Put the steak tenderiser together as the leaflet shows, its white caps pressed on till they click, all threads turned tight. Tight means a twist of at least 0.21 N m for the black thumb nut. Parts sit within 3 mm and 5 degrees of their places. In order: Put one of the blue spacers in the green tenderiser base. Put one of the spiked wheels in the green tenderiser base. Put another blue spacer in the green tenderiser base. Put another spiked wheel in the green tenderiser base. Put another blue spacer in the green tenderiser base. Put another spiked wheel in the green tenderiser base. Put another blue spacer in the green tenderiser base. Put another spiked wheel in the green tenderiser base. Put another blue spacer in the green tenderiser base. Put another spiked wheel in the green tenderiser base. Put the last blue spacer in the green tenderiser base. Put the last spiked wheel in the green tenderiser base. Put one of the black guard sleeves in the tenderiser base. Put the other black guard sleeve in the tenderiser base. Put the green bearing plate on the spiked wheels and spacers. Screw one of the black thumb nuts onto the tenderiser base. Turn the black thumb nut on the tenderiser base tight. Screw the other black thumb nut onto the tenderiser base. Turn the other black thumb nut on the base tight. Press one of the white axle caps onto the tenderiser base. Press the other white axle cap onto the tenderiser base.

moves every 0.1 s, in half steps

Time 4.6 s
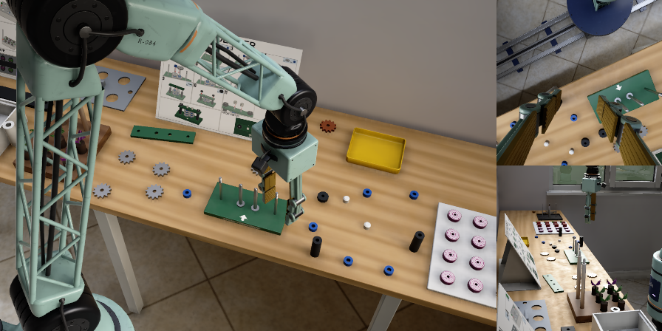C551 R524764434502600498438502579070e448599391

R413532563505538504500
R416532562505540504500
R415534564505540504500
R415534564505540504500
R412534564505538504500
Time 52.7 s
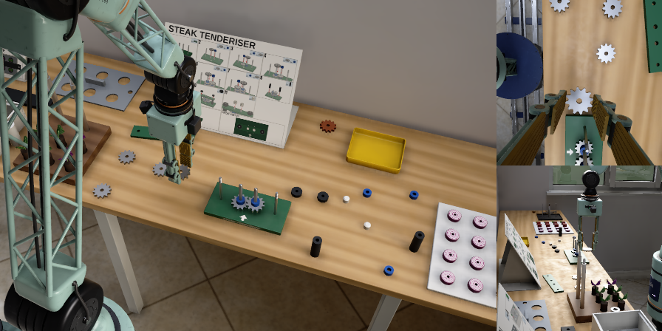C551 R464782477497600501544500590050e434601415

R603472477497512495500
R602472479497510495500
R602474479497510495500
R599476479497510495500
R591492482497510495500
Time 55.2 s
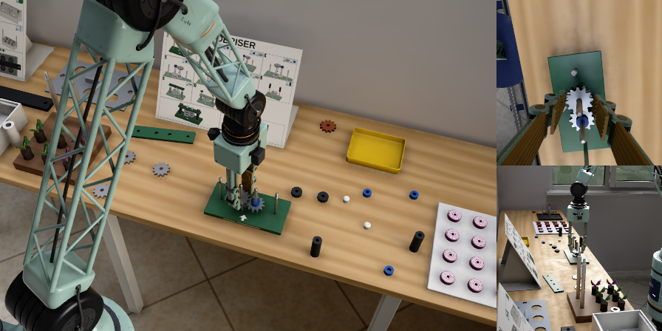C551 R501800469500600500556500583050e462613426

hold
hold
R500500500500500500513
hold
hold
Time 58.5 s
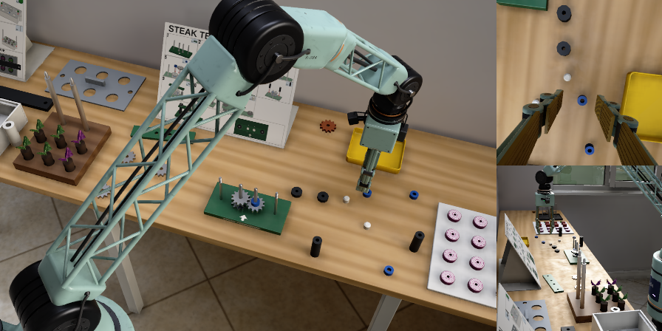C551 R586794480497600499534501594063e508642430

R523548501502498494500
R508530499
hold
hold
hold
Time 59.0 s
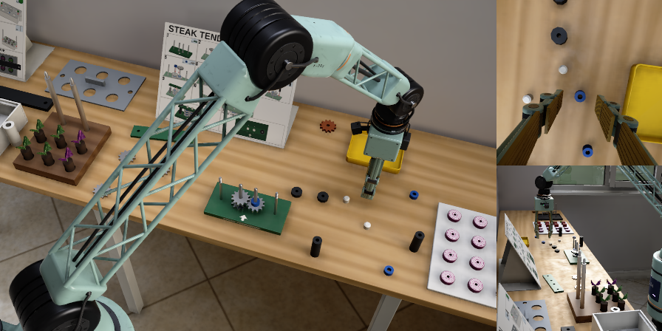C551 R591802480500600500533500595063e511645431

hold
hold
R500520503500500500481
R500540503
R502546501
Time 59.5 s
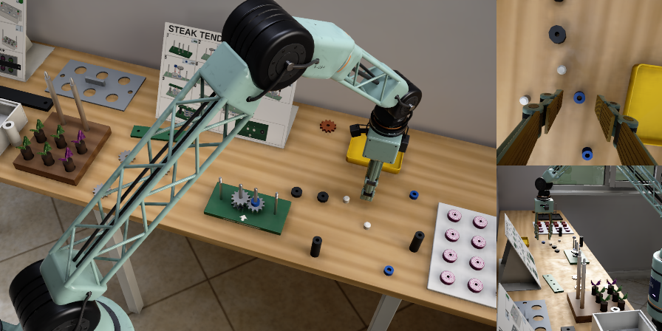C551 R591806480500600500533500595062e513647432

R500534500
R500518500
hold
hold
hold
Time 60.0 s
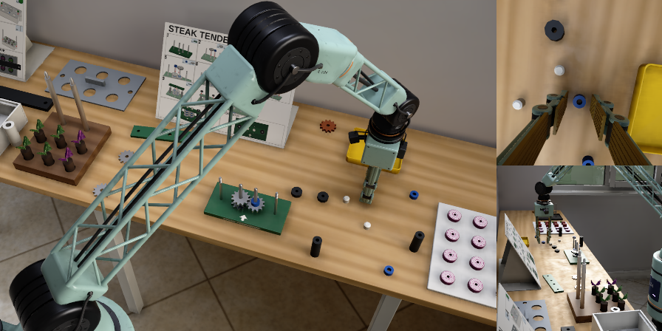C551 R591810480500600500533500595044e514649433

hold
hold
R500500500500500500467
hold
hold
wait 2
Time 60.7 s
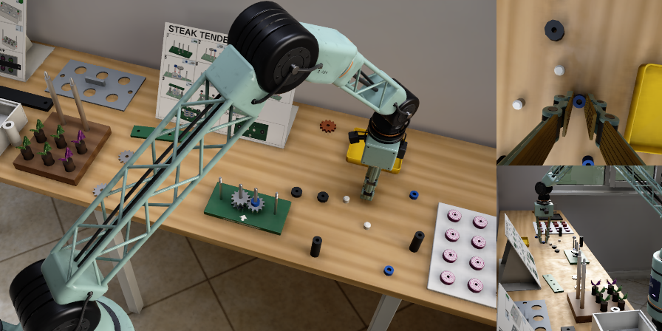C551 R591810480500600500533500595022e514649433

hold
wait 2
R500474500
R497446500
R487416497
R473412495
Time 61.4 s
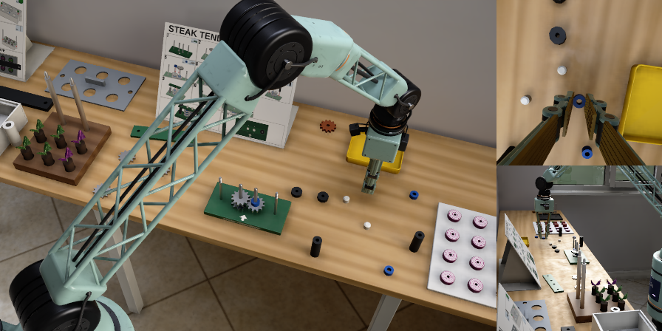C551 R590801480501600501533499595022e510644430

R447420492
R422438489
R404462487
R397474486497500503500
R394484486
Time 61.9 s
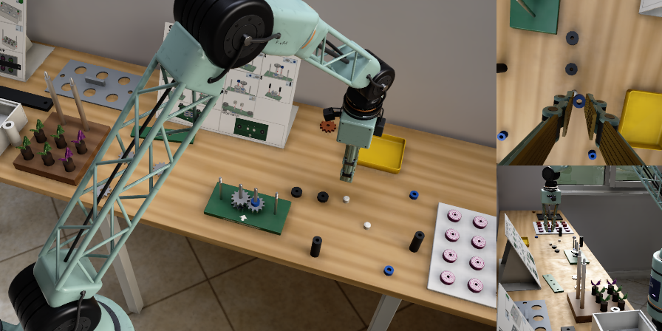C551 R570786478502600501532498595022e492627425

R392484485
R392486485
R392486485
R394486483
R394484483
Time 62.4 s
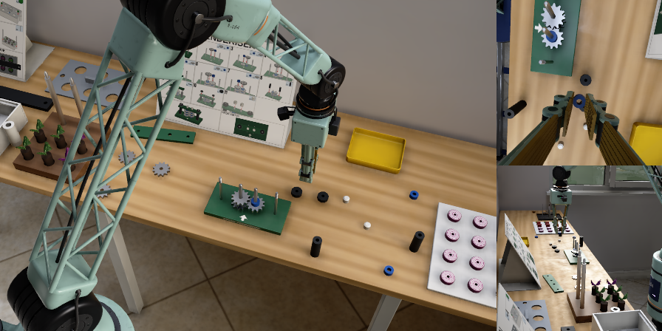C551 R542782474502600501533499595022e474616420

R392484485
R392484485
R392486485
R397486486
R407492487
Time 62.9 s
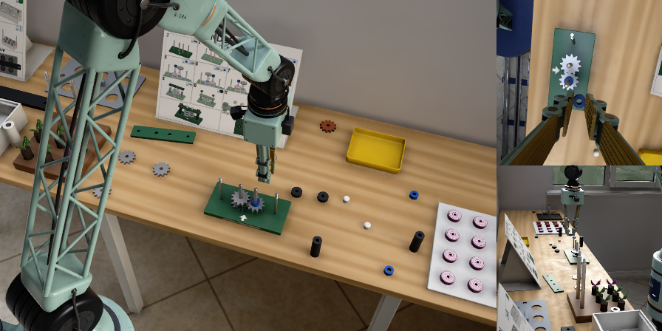C551 R518779471503600501533499595022e456606414

R419498487
R440508491
R460516495
R480514499
R493508499
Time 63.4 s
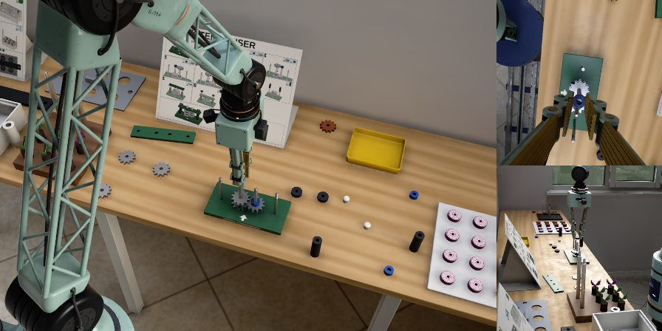C551 R501780469501600500532500595022e450604413

hold
hold
R500510500
R500520500
R499526502
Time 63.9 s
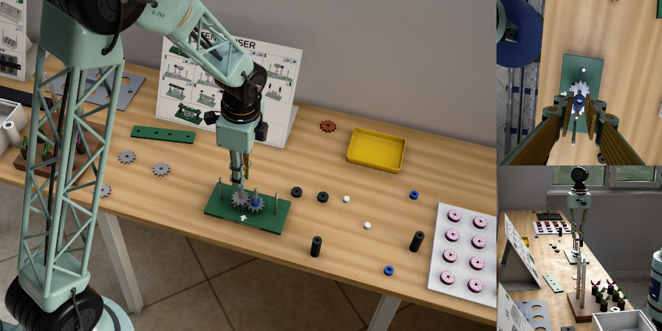C551 R501782469500600500533500595022e452605414

R499526502
R500532500
R500540500
R500548500
R500552500
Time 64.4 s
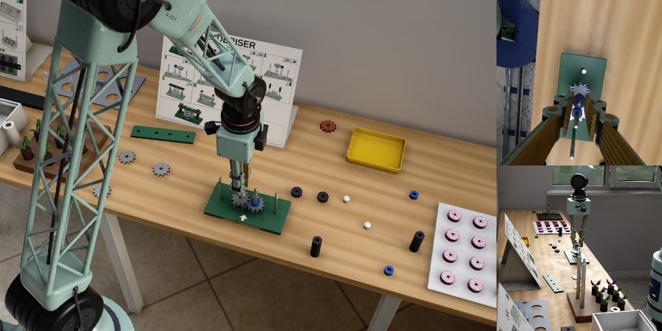C551 R501791469500600500532500595022e457609420

R500542500
R500528500
R500512500
R500504500
hold
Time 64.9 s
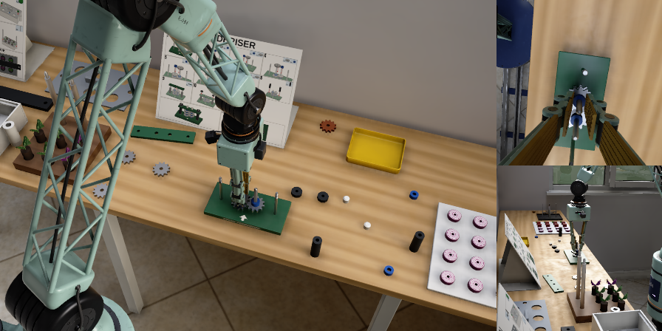C551 R501798469500600500533500595022e461612425

hold
R500500500500500500514
hold
hold
hold
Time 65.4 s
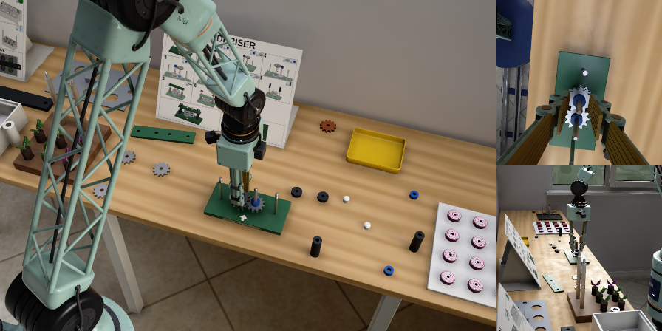C551 R501798469500600500533500595036e461612425

hold
hold
R500468500500500500535
R500434500
R498406499
R493404505
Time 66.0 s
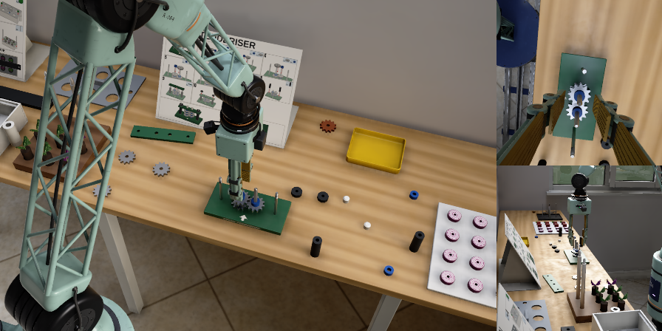C551 R501787469501600501533499595062e454607417

R470418517499504502500
R443442533499506502500
R423486545499508502500
R413514547499508502500
R411532550500508503500
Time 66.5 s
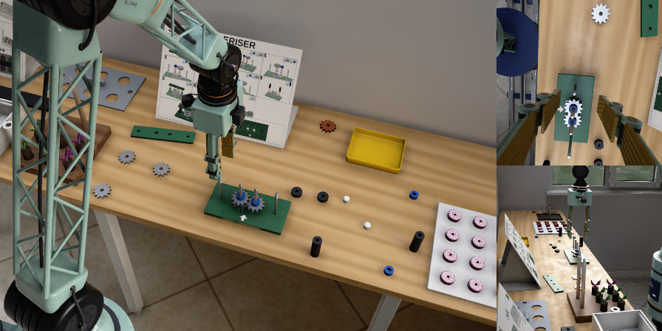C551 R487776477502600500538500593071e441602414

R411536550500508503500
R411536550502508504500
R409536549502508504500
R409536549503508505500
R408536550503508505500
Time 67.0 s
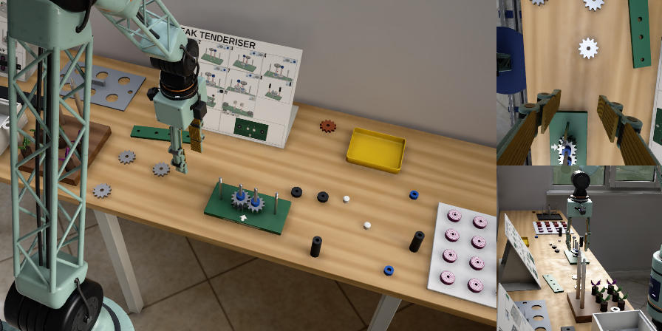C551 R466784489502600499544500590071e434606427

R413540550503508505500
R417542545502506504500
R431548538502506504500
R446552530
R467550517505502504500
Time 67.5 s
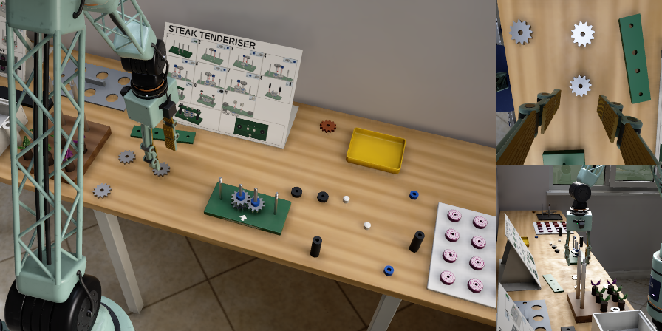C551 R446795501502600498549501587071e428611442

R484544507505502504500
R494526500
hold
R500500500
hold
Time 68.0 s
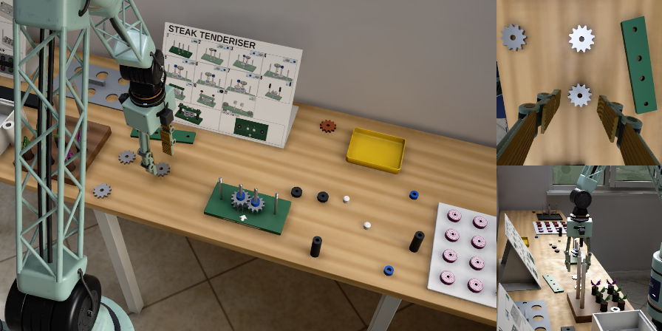C551 R443802502500600500550500586071e429614446

hold
hold
R499522502
R499540502
R499546502
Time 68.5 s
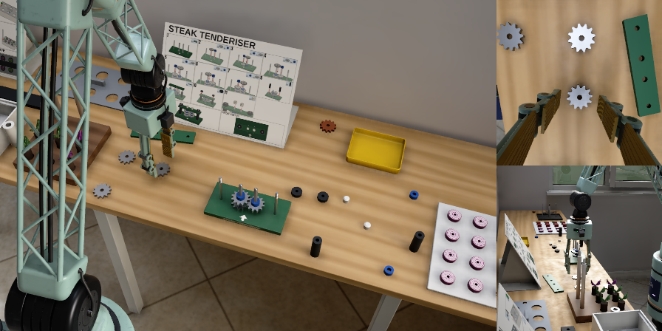C551 R443806503500600500550500587071e430616450

R498532499
R498518499
R500506500
hold
hold
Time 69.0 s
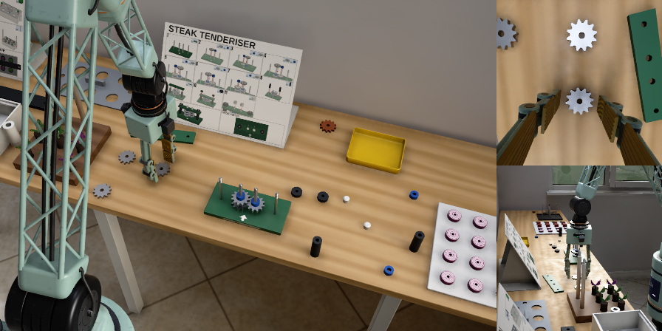C551 R443810502500600500550500587071e431619454

R500500500500500500467
hold
hold
hold
hold
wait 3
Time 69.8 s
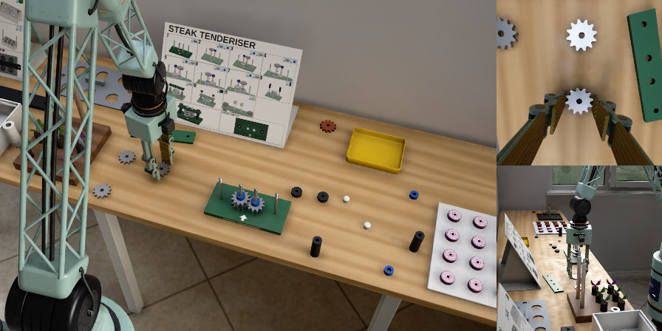C551 R443810502500600500550500587050e431619454

hold
hold
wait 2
R500474500
R503444500
R512416492
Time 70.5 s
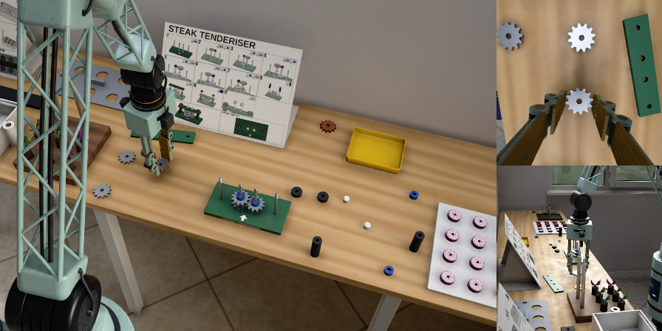C551 R443803502500600501550499587050e430616449

R524408487
R548416475
R569432464497502500500
R587454456497504500500
R594466451
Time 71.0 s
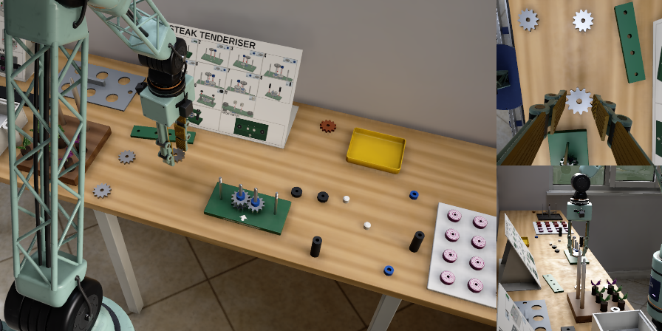C551 R459785494498600501551500586050e433606429

R598474449497504497500
R598476449
R598476449497504495500
R598476449497504495500
R598474449
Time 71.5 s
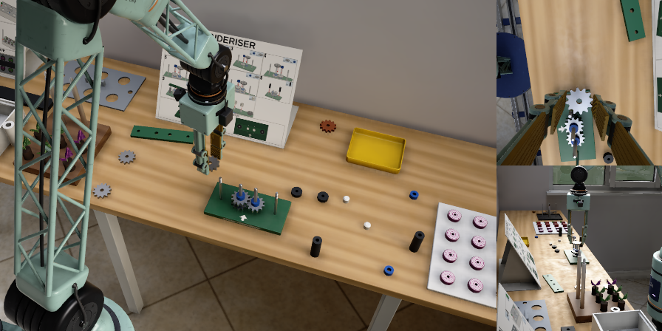C551 R483778481498600501554500584050e441604417

R599476448497504495500
R596478448
R592482450
R586494455495502496500
R574512463
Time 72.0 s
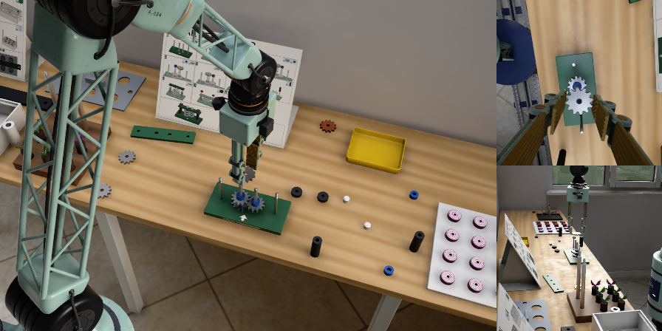C551 R506774468498600501555500583050e450603410

R549530476
R524536487498502496500
R507526495
hold
hold
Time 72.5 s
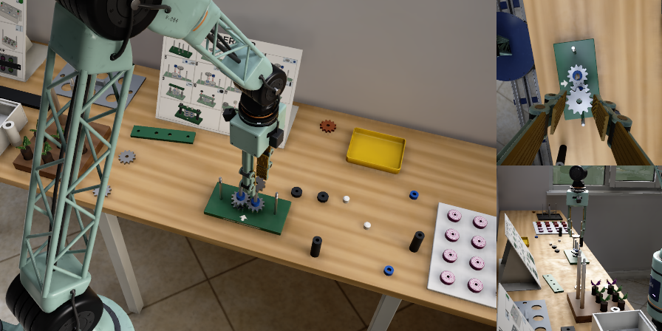C551 R511780465500600500556500583050e456606412

hold
R502510501
R502520501
R502526501
R498524499
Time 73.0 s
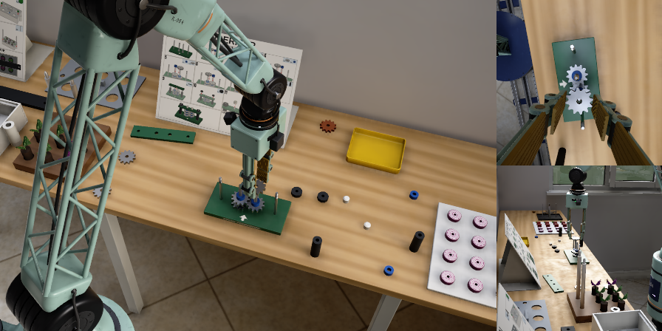C551 R511784466500600500556500583050e458607414

R498530499
R500540500
R500548500
R500548500
R500540500
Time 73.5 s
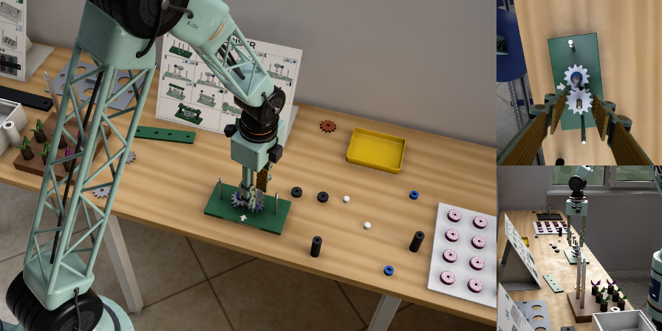C551 R511795466499600500556500583050e464611420

R500528500
R500512500
R500504500
hold
hold
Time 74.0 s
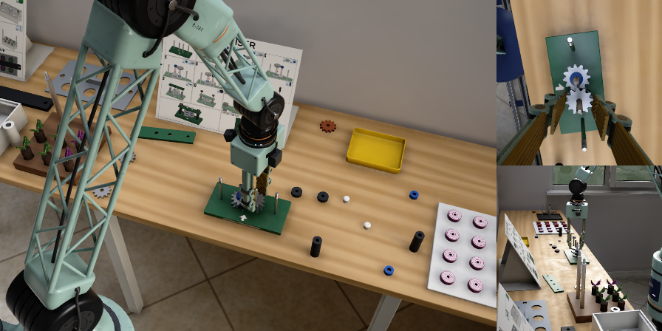C551 R511798466500600500556500583050e466613422

R500500500500500500513
hold
hold
hold
hold
hold
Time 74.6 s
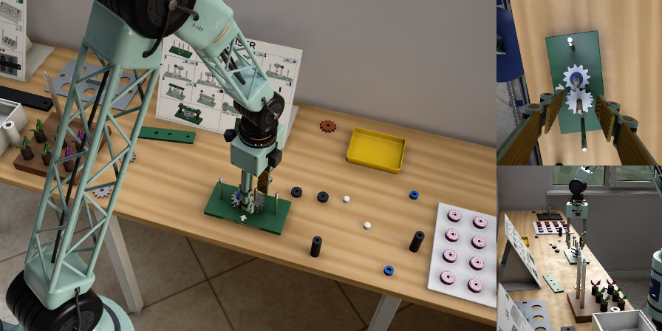C551 R511798466500600500556500583063e466613422

R500464500
R500428500
R503398497
R513400498
R543420486499496502500
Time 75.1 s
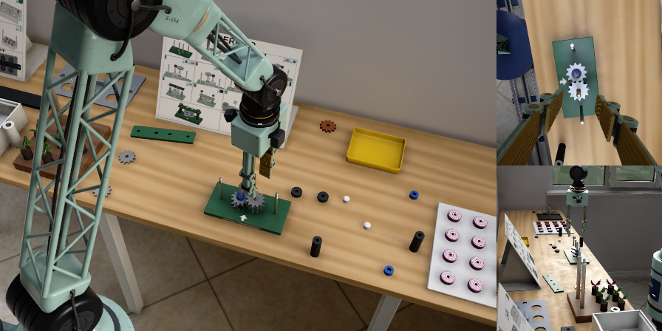C551 R513777465501600501556499583063e456606412

R575450477499494502500
R600488472499492502500
R605510468497492500500
R608526468497492500500
R609528467497492497500
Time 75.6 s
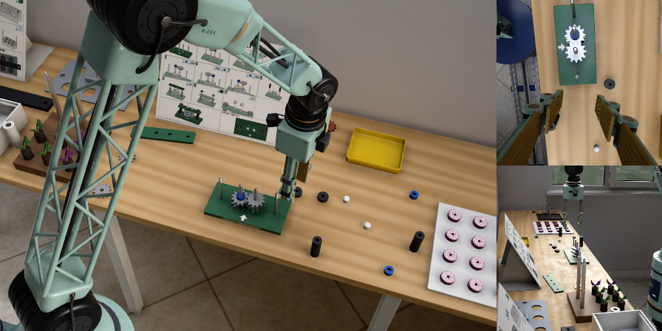C551 R535776458498600501550500587063e467609409

R608528463498492496500
R605528460500492494500
R601528452500492494500
R598528446498492496500
R594528438498492496500
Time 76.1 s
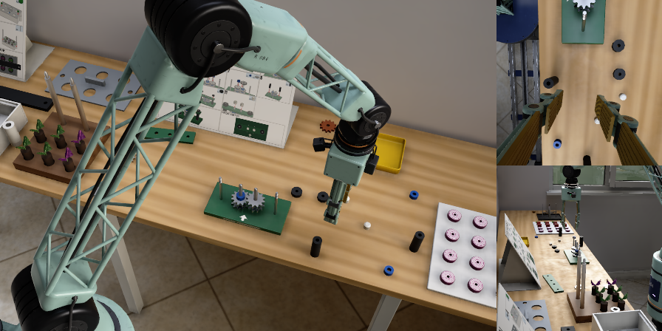C551 R563783445498600500543501590063e486617407

R591528433500492494500
R586526429500492494500
R585528428498492496500
R585530428498492496500
R581534429498492496500
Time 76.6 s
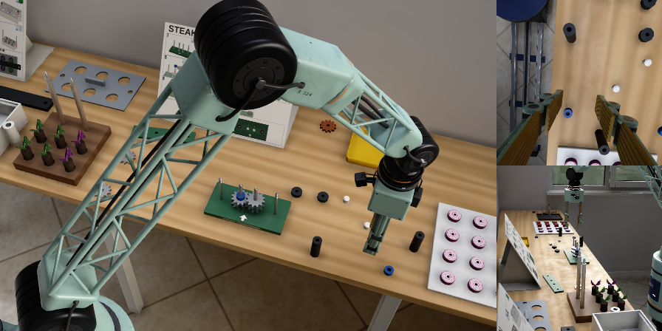C551 R585790427498600501536500593063e502625400

R569540440498494496500
R556548453497496495500
R535550472497496495500
R519546484
R505530494
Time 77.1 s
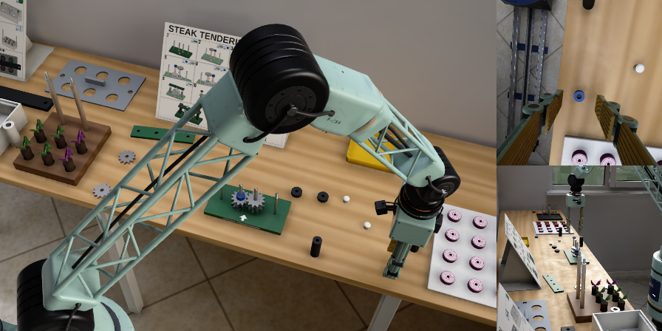C551 R595801418499600500532500595063e514634396

hold
hold
hold
R502520501500500500481
R502538501
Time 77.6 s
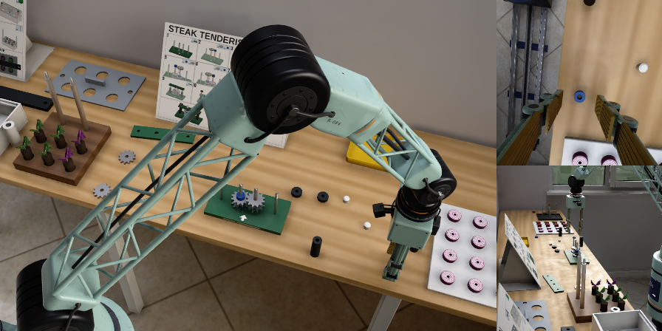C551 R596804418500600500532500595063e515635397

R502546501
R500536500
R500518500
hold
hold
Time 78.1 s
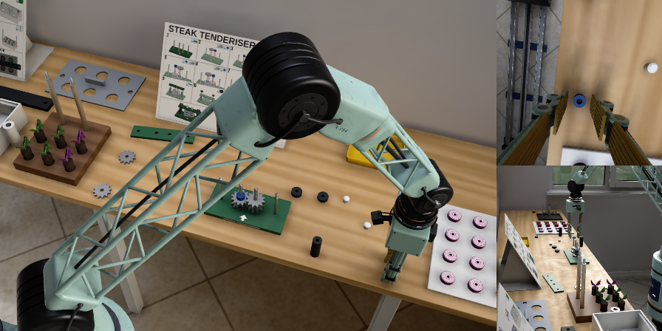C551 R596810418500600500532500595044e519639398

hold
R500502500500500500467
hold
hold
hold
hold
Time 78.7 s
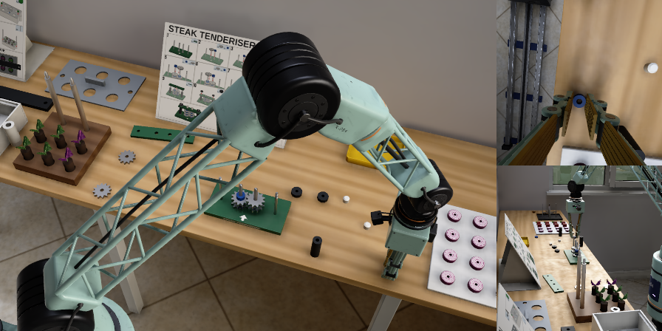C551 R596810418500600500532500595023e519639398

hold
hold
hold
R500472500
R497442500
R485412506
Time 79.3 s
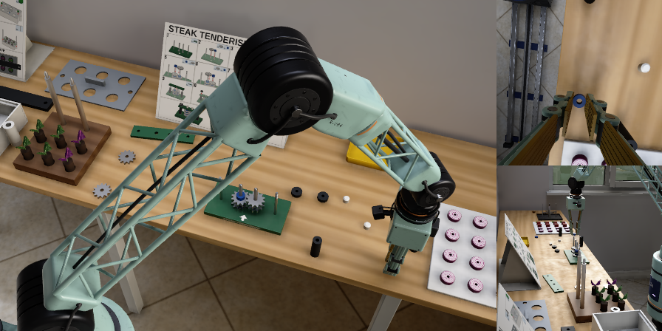C551 R595803418501600500532500595023e516636397

R471408515
R446420530
R424442543
R408466550
R401476552
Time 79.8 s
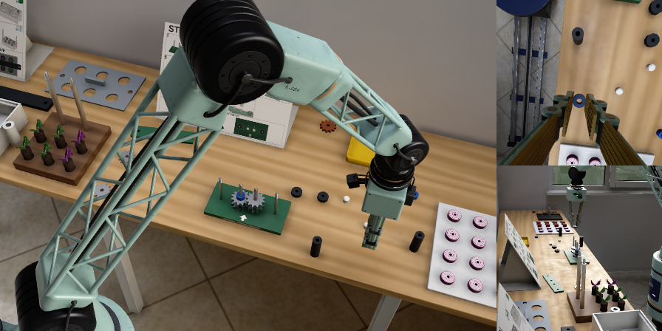C551 R578787428502600500532500595023e498622399

R399484554
R401486555
R402486554
R402486554
R399484554
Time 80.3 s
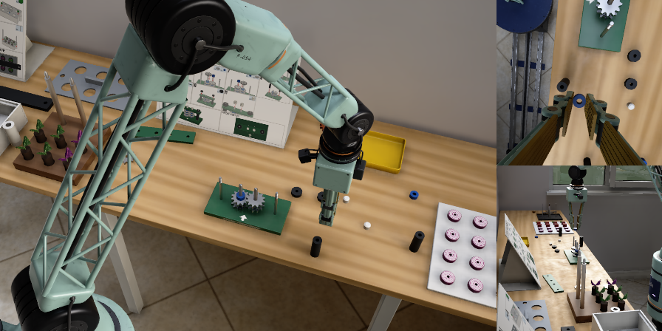C551 R555783441502600499532500595023e480613404

R399486554
R401486552
R399486554
R399484554
R402486554
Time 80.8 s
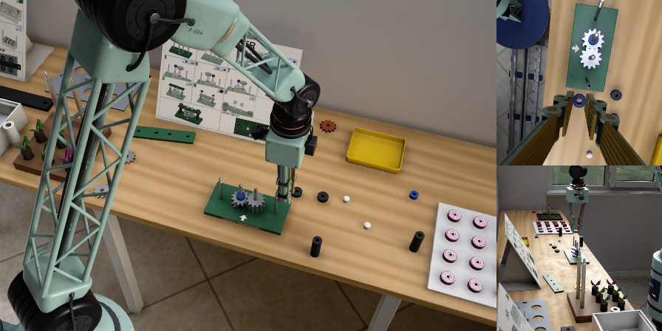C551 R529779455502600499532500595023e464607408

R412490549
R423498542
R442508532
R461518522
R481516510
